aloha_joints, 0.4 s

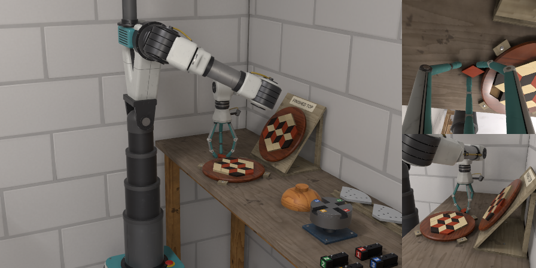R joints 63 23 -91 103 -118 84 13, 366 25 816, 0 0 -100, -38 -93 0, 43, tips 0 -28 199, 24 15 199, -24 14 200. Torso joints 440. Base. Camera -618 -1912 1596, 40 87 -30, 91 -42 0
[1.095, 0.408, -1.590, 1.794, -2.054, 1.474, 0.231, 0.25, 0.000, -0.028, 0.199, 0.024, 0.015, 0.199, -0.024, 0.014, 0.200, 0.440, 0.000, 0.000, 0.000]

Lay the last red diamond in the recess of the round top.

[1.094, 0.409, -1.590, 1.792, -2.056, 1.472, 0.229, 0.20, 0.000, -0.023, 0.199, 0.020, 0.012, 0.199, -0.020, 0.011, 0.200, 0.440, 0.000, 0.000, 0.000]
